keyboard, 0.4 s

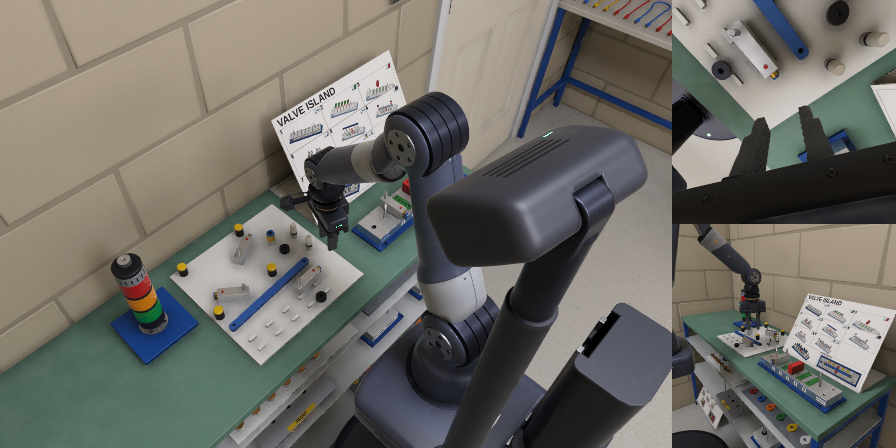R -17 983 793, 1 100 1, -45 -1 89, 32. Base. Camera 1904, 0 76 65, 100 0 0

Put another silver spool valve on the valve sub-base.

> a43 f37 s42 q19
